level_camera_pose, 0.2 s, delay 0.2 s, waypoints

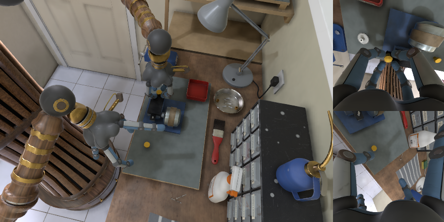R -104 676 239, 56 82 -12, 8 -20 -98, 109, tips 0 -65 179, 144 0 159, 0 64 179, -146 0 157. L -7 741 516, 0 100 0, 73 0 -68, 31, tips 0 25 179, 25 0 179, 0 -26 179, -25 0 179. Camera 876, 3 87 49, 100 -4 0
R474669310556582488508480402109t500500500i500500500m500500500r500500500 L498685379500600500573500432031t500500500i500500500m500500500r500500500

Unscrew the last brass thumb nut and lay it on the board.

R474669310556582489509480402109i501500499 L498685379500600500573500432021t500495500i495500500m500505500r504500500
